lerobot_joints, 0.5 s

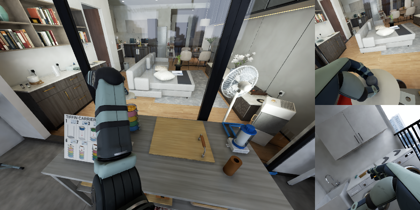R joints 33 134 77 122 -66 12 0, 301 -587 340, 98 20 -6, 21 -97 10, 81, tips 13 -10 103, 18 89 104, 3 90 105, -11 90 102. L joints 158 40 -92 73 -52 -9 45, 289 761 347, 56 -9 -83, -18 -98 -2, 19, tips 13 -25 104, 19 -55 105, 5 -56 105, -9 -36 47. Torso joints 748. Base. Head 56 34. Camera 101 75 699, 46 69 -56, 83 -56 0
{"right_j1.pos": 33.2, "right_j2.pos": 133.9, "right_j3.pos": 76.5, "right_j4.pos": 122.3, "right_j5.pos": -65.8, "right_j6.pos": 12.4, "right_j7.pos": -0.2, "right_grip.pos": 100, "right_thumb_x.pos": 12.5, "right_thumb_y.pos": -10.4, "right_thumb_z.pos": 103.3, "right_index_x.pos": 17.8, "right_index_y.pos": 89.0, "right_index_z.pos": 104.3, "right_middle_x.pos": 3.3, "right_middle_y.pos": 89.6, "right_middle_z.pos": 105.3, "right_ring_x.pos": -10.6, "right_ring_y.pos": 89.9, "right_ring_z.pos": 102.2, "left_j1.pos": 158.0, "left_j2.pos": 39.7, "left_j3.pos": -92.2, "left_j4.pos": 73.0, "left_j5.pos": -52.3, "left_j6.pos": -8.6, "left_j7.pos": 45.4, "left_grip.pos": 23, "left_thumb_x.pos": 12.9, "left_thumb_y.pos": -24.6, "left_thumb_z.pos": 104.0, "left_index_x.pos": 18.9, "left_index_y.pos": -55.2, "left_index_z.pos": 104.8, "left_middle_x.pos": 5.3, "left_middle_y.pos": -56.3, "left_middle_z.pos": 104.5, "left_ring_x.pos": -8.6, "left_ring_y.pos": -36.2, "left_ring_z.pos": 46.8, "t1.pos": 747.5, "forward.pos": 0.0, "left.pos": 0.0, "turn_left.pos": 0.0, "pan.pos": 56.2, "tilt.pos": 34.2}

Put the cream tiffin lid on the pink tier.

{"right_j1.pos": 33.2, "right_j2.pos": 133.9, "right_j3.pos": 76.5, "right_j4.pos": 122.3, "right_j5.pos": -65.8, "right_j6.pos": 12.4, "right_j7.pos": -0.2, "right_grip.pos": 100, "right_thumb_x.pos": 12.5, "right_thumb_y.pos": -10.3, "right_thumb_z.pos": 103.3, "right_index_x.pos": 17.8, "right_index_y.pos": 89.0, "right_index_z.pos": 104.3, "right_middle_x.pos": 3.3, "right_middle_y.pos": 89.6, "right_middle_z.pos": 105.3, "right_ring_x.pos": -10.6, "right_ring_y.pos": 89.9, "right_ring_z.pos": 102.2, "left_j1.pos": 154.2, "left_j2.pos": 43.1, "left_j3.pos": -89.1, "left_j4.pos": 76.8, "left_j5.pos": -50.7, "left_j6.pos": -2.1, "left_j7.pos": 41.3, "left_grip.pos": 4, "left_thumb_x.pos": 15.4, "left_thumb_y.pos": -43.7, "left_thumb_z.pos": 97.1, "left_index_x.pos": 17.7, "left_index_y.pos": -44.2, "left_index_z.pos": 101.1, "left_middle_x.pos": 5.0, "left_middle_y.pos": -48.0, "left_middle_z.pos": 101.6, "left_ring_x.pos": -8.6, "left_ring_y.pos": -36.2, "left_ring_z.pos": 46.7, "t1.pos": 747.7, "forward.pos": 0.0, "left.pos": 0.0, "turn_left.pos": 0.0, "pan.pos": 56.2, "tilt.pos": 34.2}
